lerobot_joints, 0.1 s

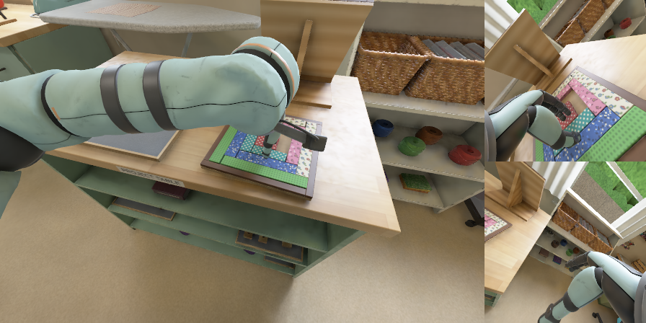R joints 152 114 -69 133 -139 152 -159, 405 -335 984, -1 10 -99, 82 -56 -7, 81, tips 13 -10 103, 18 89 104, 3 90 105. L joints 120 39 -69 102 93 -100 102, 592 -59 818, 2 -1 -100, -94 33 -2, 31, tips 12 -18 105, 18 -61 106, 3 -61 106. Torso joints 34. Base. Camera 327 -2 1088, 64 0 -77, 0 -100 0
{"right_j1.pos": 152.4, "right_j2.pos": 114.1, "right_j3.pos": -69.1, "right_j4.pos": 132.7, "right_j5.pos": -138.6, "right_j6.pos": 151.7, "right_j7.pos": -159.2, "right_grip.pos": 100, "right_thumb_x.pos": 12.6, "right_thumb_y.pos": -10.3, "right_thumb_z.pos": 103.3, "right_index_x.pos": 17.8, "right_index_y.pos": 89.0, "right_index_z.pos": 104.3, "right_middle_x.pos": 3.4, "right_middle_y.pos": 89.6, "right_middle_z.pos": 105.3, "left_j1.pos": 119.8, "left_j2.pos": 39.5, "left_j3.pos": -68.8, "left_j4.pos": 102.5, "left_j5.pos": 93.2, "left_j6.pos": -99.8, "left_j7.pos": 101.9, "left_grip.pos": 38, "left_thumb_x.pos": 12.4, "left_thumb_y.pos": -17.7, "left_thumb_z.pos": 104.6, "left_index_x.pos": 18.1, "left_index_y.pos": -61.2, "left_index_z.pos": 105.7, "left_middle_x.pos": 3.3, "left_middle_y.pos": -61.2, "left_middle_z.pos": 105.6, "t1.pos": 33.6, "forward.pos": 0.0, "left.pos": 0.0, "turn_left.pos": 0.0}

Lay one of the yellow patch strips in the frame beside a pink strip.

{"right_j1.pos": 152.4, "right_j2.pos": 114.0, "right_j3.pos": -69.0, "right_j4.pos": 132.8, "right_j5.pos": -138.6, "right_j6.pos": 151.8, "right_j7.pos": -159.1, "right_grip.pos": 100, "right_thumb_x.pos": 12.6, "right_thumb_y.pos": -10.3, "right_thumb_z.pos": 103.3, "right_index_x.pos": 17.8, "right_index_y.pos": 89.0, "right_index_z.pos": 104.3, "right_middle_x.pos": 3.4, "right_middle_y.pos": 89.6, "right_middle_z.pos": 105.3, "left_j1.pos": 120.5, "left_j2.pos": 41.5, "left_j3.pos": -68.0, "left_j4.pos": 103.2, "left_j5.pos": 95.1, "left_j6.pos": -100.2, "left_j7.pos": 100.9, "left_grip.pos": 38, "left_thumb_x.pos": 12.6, "left_thumb_y.pos": -16.7, "left_thumb_z.pos": 104.6, "left_index_x.pos": 18.1, "left_index_y.pos": -60.2, "left_index_z.pos": 105.7, "left_middle_x.pos": 3.4, "left_middle_y.pos": -61.3, "left_middle_z.pos": 105.6, "t1.pos": 33.7, "forward.pos": 0.0, "left.pos": 0.0, "turn_left.pos": 0.0}
